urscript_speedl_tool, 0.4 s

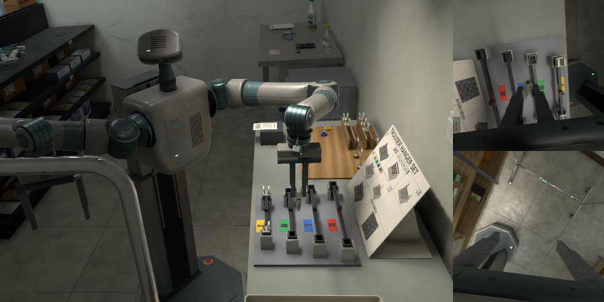R -509 691 977, 0 100 0, -97 0 -26, 128. L 169 778 1166, -1 100 1, -100 -1 8, 22. Base. Camera 974, -4 47 88, 100 8 0

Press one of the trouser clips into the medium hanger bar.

speedl(in_tool([0.000, 0.000, 0.000, 0.00, 0.00, 0.00]), a=5) # right
rq_move(0) # right
speedl(in_tool([0.105, 0.042, 0.074, 0.00, 0.00, 0.00]), a=5) # left
rq_move(255) # left
set_base([0.000, 0.000, 0.000])
